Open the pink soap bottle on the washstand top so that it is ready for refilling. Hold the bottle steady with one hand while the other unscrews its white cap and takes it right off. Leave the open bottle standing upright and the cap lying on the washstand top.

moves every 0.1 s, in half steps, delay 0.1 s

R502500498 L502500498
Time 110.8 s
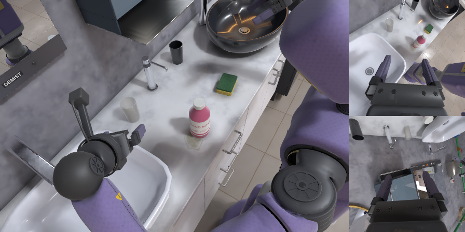C553 R545605415416554492501487401068e617623405 L465605321507564577598483506068e493612256

R498506494496504500500 L508504501502500500500
R489516487488508499500 L515512507506500500500
R476534476474516498500 L527528516514500503500
R461556463460526495500 L542546527522500506500
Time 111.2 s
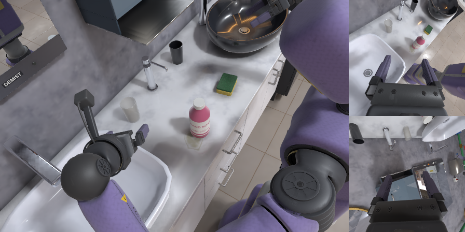C553 R543608413416554492497480402068e617624405 L467607323506561579598483505068e493613255

R449568454450532494500 L552554534526500506500
R446572452446536494500 L553556534526500506500
R453562456455532490500 L546550530522500504500
R465544465467522487500 L534536521516500503500
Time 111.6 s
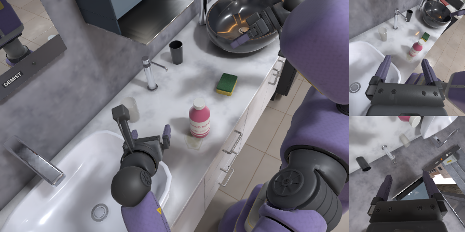C553 R531623404417555492473447419068e617628403 L477619331504546589599486503068e502614243

R478536478475520486500e485468515 L527526516514500503500
R480532478477518484500e447540510 L525524514512500503500
R472534472475520482500e423558510 L527528516512500503500
R457546459468530469500e397542512 L536542527518498503500
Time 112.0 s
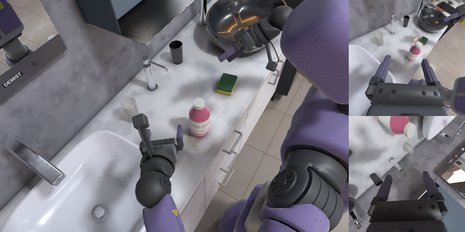C553 R524631398423563492455437437068e612628406 L483626335502537593599488502068e506612240

R446558448463542457500 L546554534524498506500
R436556441464548453500 L547558536526498506500
R437548439468552453500 L547558538526498506500
R446534444472556454500e374490474 L549556540525498508500
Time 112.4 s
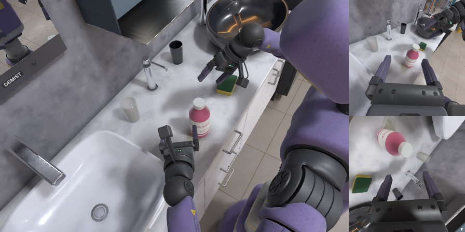C553 R511644387444582494421444474068e585636407 L492638343499520598600492502068e505619241

R461522455475558456500e399460480 L549554540525498508500e507592535
R482510475481554460500e433448491 L545550542522500506500e547632538
R499504490487550465500e458448497 L535546537518498505500
R508502499489550467500e464450495 L529548536520496506500
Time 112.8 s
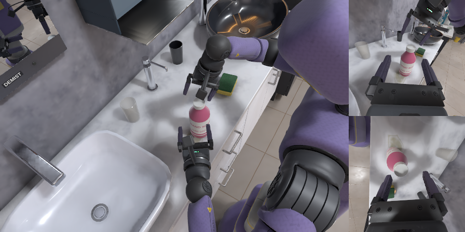C553 R503648379471596498406472518068e563629402 L501650352498502600600496502068e509640248

R510500501493554463500e465450491 L529556544522496506500
R510498501497552466500e469452490 L525550544520496506500
R508498501498538476500e481462492 L515532533516498503500
R504498500499522488500e490480495 L507516519510500503500
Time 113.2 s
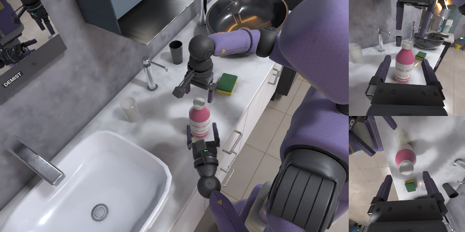C553 R505648379497600500416497554068e556618401 L506660361495487599600499505068e535665263

L503506508
hold
R502500496500500500500 L502498498
hold
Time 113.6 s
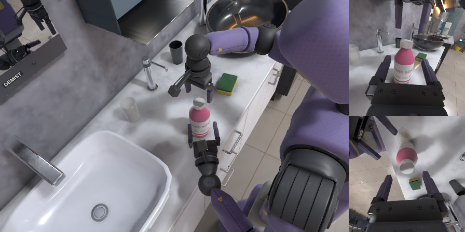C553 R505648380500600500420500560068e555616401 L506662363495484599600500505068e540668269

hold
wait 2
R506498498 L502498498
hold
hold
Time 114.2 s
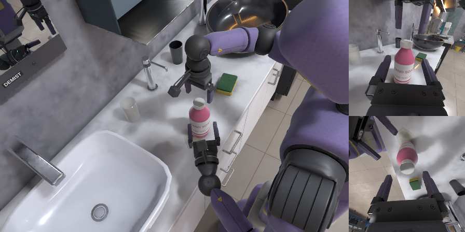C553 R505648379500600500420500560068e555616401 L506662362495484599600500505068e539667268

R502498498
hold
R502500498500500500493 L502498500
R500504500 L501500512
R498512500e500496500 L500500526
R500520500e502492502 L497500540
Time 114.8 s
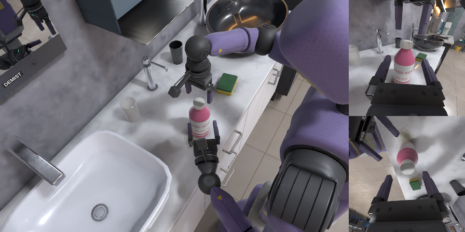C553 R505649379500600500420500560061e555616401 L506662364495484599600500505068e539668269

R502524500500500500497 L498502548
R502526500 L498504552
R502526498 L498504552498498500500
R502524498 L498506546
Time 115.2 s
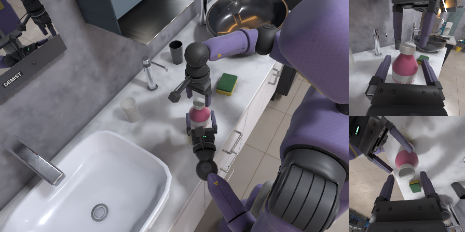C553 R505655380500600500420500560058e556616401 L505663376495484599600500505068e536669278

R502518498 L499506536
R502512498 L502506524
R502508498 L501504514
L502500506
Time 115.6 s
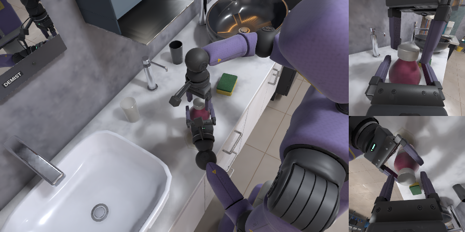C553 R505659380500600500420500560058e556618401 L505664383494485599600500506068e535669286

hold
R502498496
R502498496500500500493 L500498498500500500493
hold
hold
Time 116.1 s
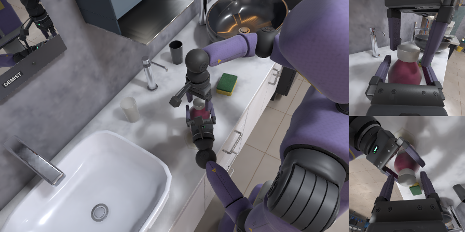C553 R505659379500600500420500560058e556619401 L505664384494485599600500506068e535669287

R502500498500500500493 L502498498500500500493
hold
R502498500500500500493
L502502498
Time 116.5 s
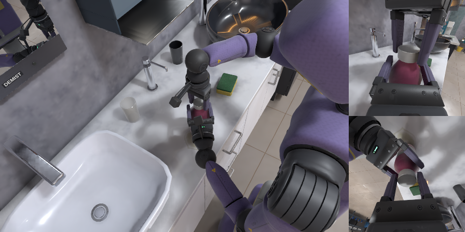C553 R505660379501600500420501560044e556619401 L505664384494485599600500506059e535669288

R502498498500500502493 L502502498500500500493
hold
R502498500500500500493 L502502498
hold
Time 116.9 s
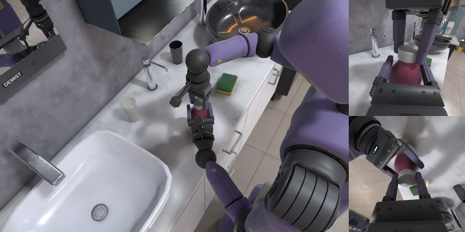C553 R505660379500600500420500560038e556619401 L505664384494484599600500506059e535669288

hold
R502498498502484500500
R502498498500466500500
R502496500500446502500
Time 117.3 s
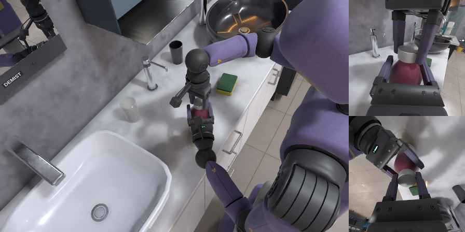C553 R505660379501600500417501556038e556619401 L505664384494484599600500506058e535669288

R502496500500430502500
R502496500500412500500 L502504498500502500492
R500496498500398502500
R500496498500394502500
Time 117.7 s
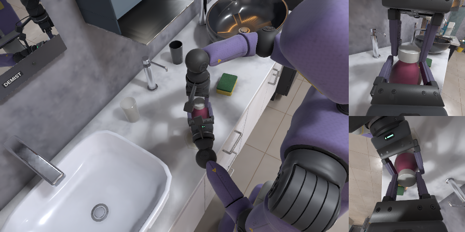C553 R505659379501600500400501508038e556618401 L505664384494484598600500506058e535669288

R500496498500394502500
R500496498500394502500
R500496498500392502500
R500496498498392502500
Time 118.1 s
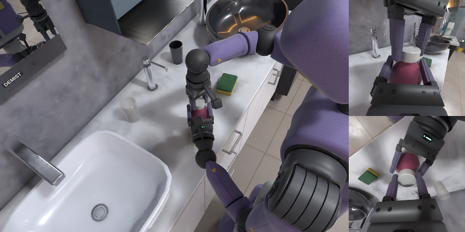C553 R505659379501600500425501434038e556617401 L504664384494484598600500506057e535669288

R500496498498394502500
R500496498500392502500
R500496496498392500500
R498496496498394500500
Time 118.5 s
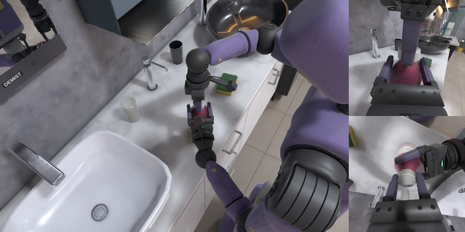C553 R505659380500600501498501400038e556616401 L504664384494484598600500506057e535669288

R500496496498394500500
R500496496498392500500
R500496496498392500500
R500496496498394500500
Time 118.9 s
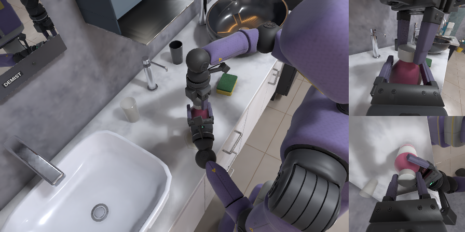C553 R505659380500600501571501430038e556615402 L504664384494484598600500506057e535669288

R500496496498394500500
R500496496500392498500
R502496494500392498500
R502496496500394500500
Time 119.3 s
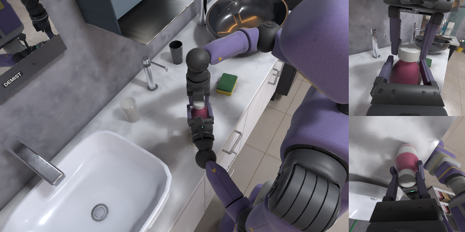C553 R505659380500600500600500504038e556615402 L504664384494484598600500506057e535669288

R502496496500394498500
R502496496500392498500
R502496496500392500500
R502496496500394500500
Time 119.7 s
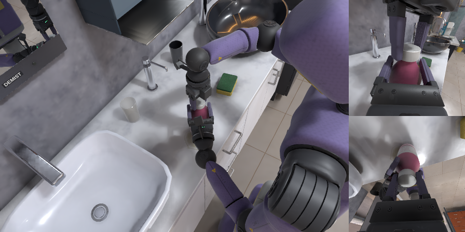C553 R505659380500600500565501576038e556614402 L505664384494484598600500506057e535669288

R502496496502398498500
R502494496502424500500
R502494498500454500500
R502496500500478500500
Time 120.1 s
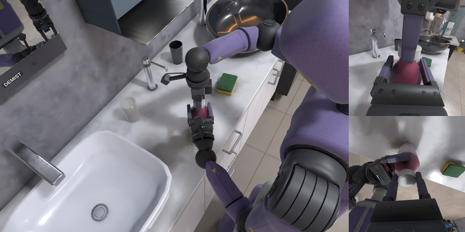C553 R505658379500600500500500600038e556613402 L505664384494484598600500506057e535669288

hold
hold
R504488498
R504476498 L502504498498500500511
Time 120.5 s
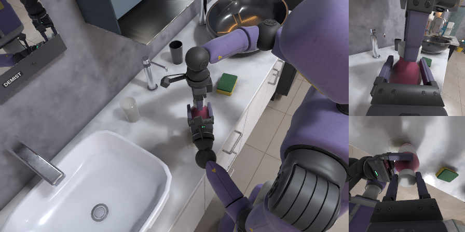C553 R505658380500600500490500599038e556613402 L505664384494484598600500506057e535669288

R502470498
R504466502
R516470521500508500500
R533482543500514500500
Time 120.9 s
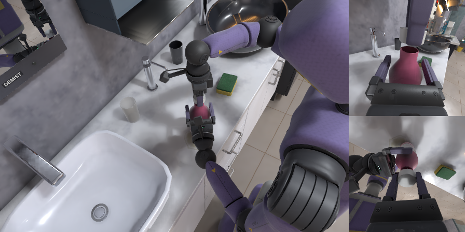C553 R505652380500600500490500600038e556610402 L504665384494485599600500506068e535669288

R547508564500516500500
R554534574500516498500 L502498496
R549562566500516498500 L503496484
R536582551500516500500 L500494468498500500500
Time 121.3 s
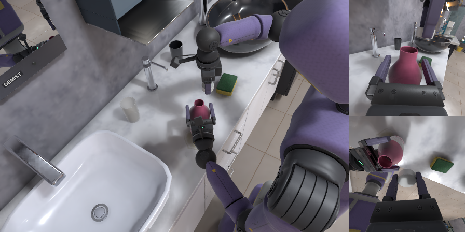C553 R514653393500600500501500600038e568611408 L505664384494485599600500506068e535669287

R524584530502516500500 L496496448490498497500
R513580515502514500500 L495496433480496496500
R508572507502510500500 L501484438480498496500e438466419
R504556502 L492484449480496496500e519498467
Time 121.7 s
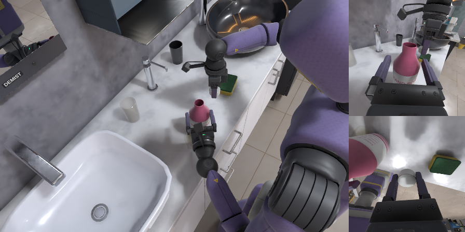C553 R520672401500600499513500599038e575619410 L504664373493493599600499507068e528666273

R504542500 L481496456476492496500e558516497
R506538500 L477502458474490494500e536508497
R502538500 L479498460476492494500
R500540500 L479496458476492494500
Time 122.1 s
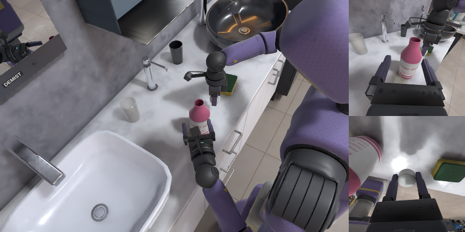C553 R520682402500600500515500599038e575624409 L502662364489508599599498511068e534666268

R500546498 L460490441462490493500
R502554496 L436486421447486490500
R502546498 L424484418443482490500
R502530498 L428482426448482492500
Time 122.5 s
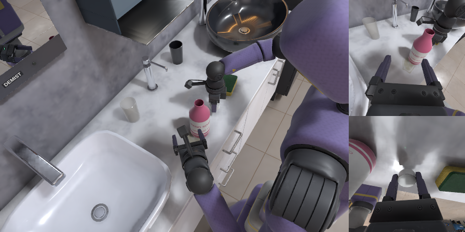C553 R520694402500600500515500599038e573629407 L492660350482539590598497521068e528664264

R502516498 L446484444460486495500
R502508498 L465488463472492496500
L483492481486496497500
hold
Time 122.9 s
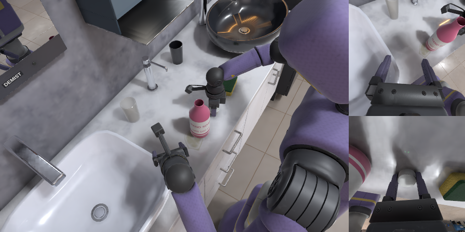C553 R520699402500600500515500599038e573631406 L479657338477565572595500531068e514656262

L500498498
hold
R502500498500500500523
hold
hold
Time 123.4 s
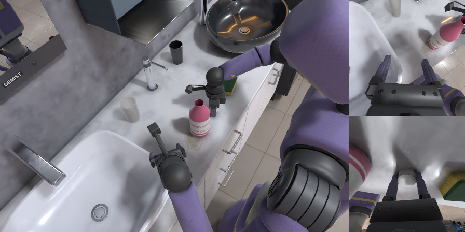C553 R520699402500600500515500599038e573631406 L478657337476567571595500532068e513655262

hold
hold
hold
R502498500500500500507
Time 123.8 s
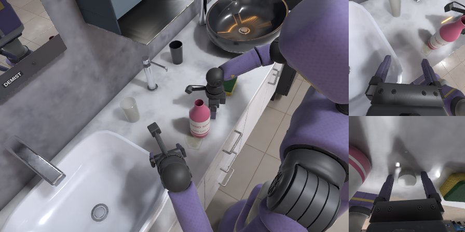C553 R520699402500600500515500599061e573631406 L478657337476567571595500532068e513655262

R502488500
R502472498500500502500
R502450500507500511500
R500430500516500523500
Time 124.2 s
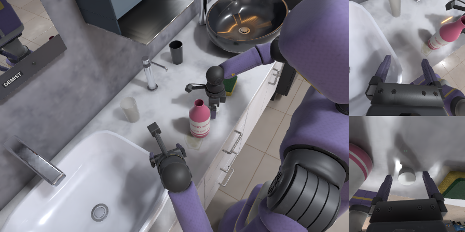C553 R520696402500600500515500599068e573630407 L478657337476567571595500532068e513655262

R500420500520502530500e540458521
R502416500522502532500e539460517
R504416498522500530500e539472511
R504418494522500530500
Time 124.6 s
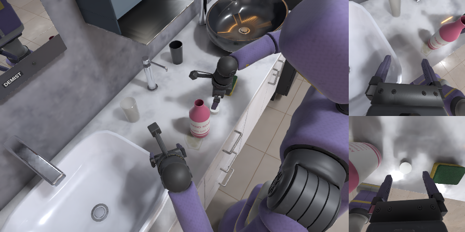C553 R520679403480597514517489598068e583622411 L478657337476567571595500532068e513655262

R506434494518500523500 L502500498
R506456496511500517500
R504478498505500508500
R502492498
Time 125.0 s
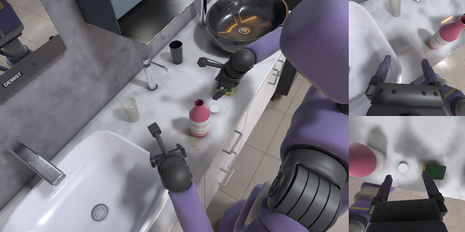C553 R521665402463589526519480596068e590618412 L478657337476567571595500532068e513655262

hold
hold
hold
hold
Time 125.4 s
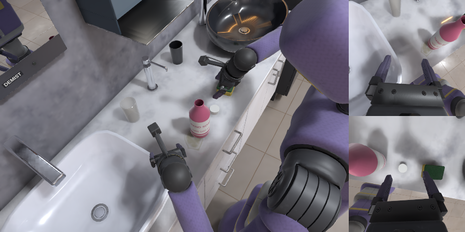C553 R521664402462589527520479596068e590617412 L478657337476567571595500532068e513655262

hold
hold
hold
hold
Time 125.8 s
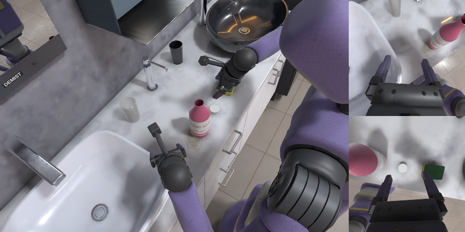C553 R521664402462589527520479596068e590617412 L478657337476567571595500532068e513655262

hold
hold
hold
hold
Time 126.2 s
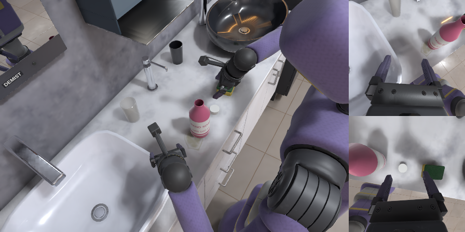C553 R521664402462589527520479596068e590617412 L478657337476567571595500532068e513655262

done
